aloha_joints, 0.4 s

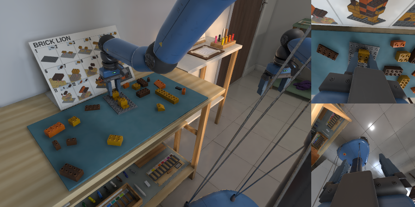R joints 12 -30 132 0 -102 0, 246 -252 92, 0 0 -100, -21 -98 0, 94. L joints 17 27 61 0 -88 -5, 575 362 45, 0 0 -100, 21 -98 0, 30. Torso joints 806. Camera -216 516 539, 74 -34 -58, -41 -91 2
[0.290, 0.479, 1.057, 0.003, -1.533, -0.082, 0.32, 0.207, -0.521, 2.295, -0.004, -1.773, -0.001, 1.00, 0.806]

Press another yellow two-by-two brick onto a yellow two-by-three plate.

[0.293, 0.505, 0.960, 0.003, -1.486, -0.085, 0.22, 0.193, -0.514, 2.293, -0.007, -1.781, 0.013, 1.00, 0.805]
